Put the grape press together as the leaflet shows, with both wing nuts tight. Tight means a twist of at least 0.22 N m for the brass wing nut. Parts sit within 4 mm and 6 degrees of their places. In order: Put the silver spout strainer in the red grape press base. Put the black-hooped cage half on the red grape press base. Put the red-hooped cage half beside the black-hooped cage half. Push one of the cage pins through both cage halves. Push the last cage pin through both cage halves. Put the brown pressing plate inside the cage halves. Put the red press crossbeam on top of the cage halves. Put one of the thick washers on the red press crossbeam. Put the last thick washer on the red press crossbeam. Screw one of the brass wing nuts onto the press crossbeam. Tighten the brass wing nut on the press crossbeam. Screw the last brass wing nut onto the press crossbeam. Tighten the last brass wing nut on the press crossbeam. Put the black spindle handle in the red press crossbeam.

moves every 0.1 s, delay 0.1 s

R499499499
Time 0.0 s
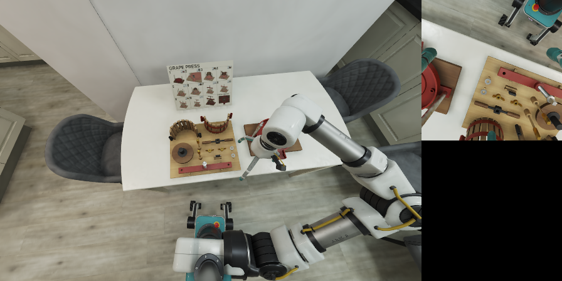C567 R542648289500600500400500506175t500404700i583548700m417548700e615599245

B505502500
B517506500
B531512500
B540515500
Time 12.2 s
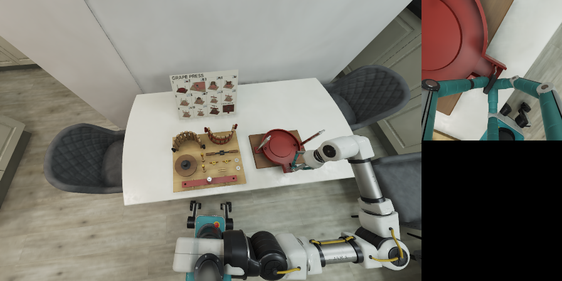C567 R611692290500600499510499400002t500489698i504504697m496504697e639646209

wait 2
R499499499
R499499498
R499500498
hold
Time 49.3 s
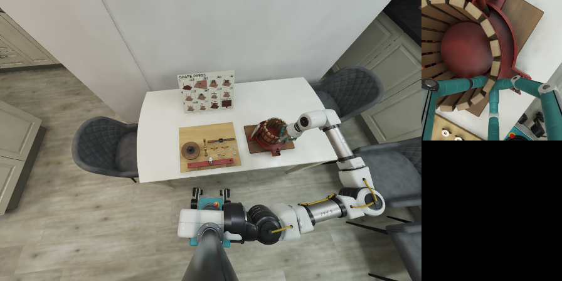C567 R611710340499599512508512401005t500487698i504506696m497506696e638646246

R499505499
hold
hold
hold
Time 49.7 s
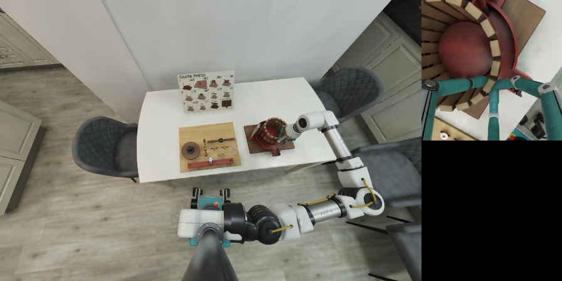C567 R611713340499599512508512401005t500487698i504506696m497506696e638647246

R498499499500500500500t500524490i477484487m523484487
Rt500508497i492494496m508494496
Rt500499500i501500500m499500500
Rt500499500i501501500m499501500
Rt500499500i501501500m498501500
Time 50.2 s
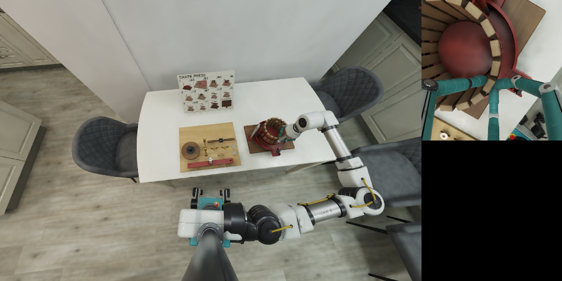C567 R611713340499599512508512401008t500485699i505506696m495506697e638647246

Rt500498500i501501500
Rt500494500i506503501m493503501
Rt500491501i511504502m488505502
Rt500494501i511504502m488504502
Ri508502502
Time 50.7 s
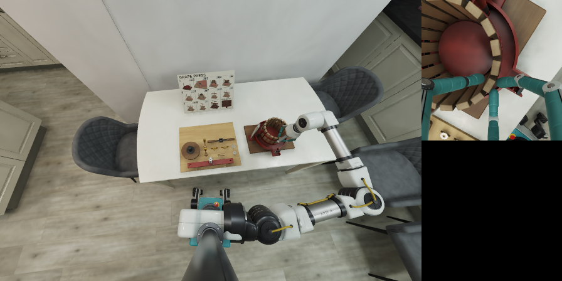C567 R611713340499599512508512401017t500481699i509509697m491509697e639647246

Rm496500501
hold
Ri501500500
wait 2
R499492499
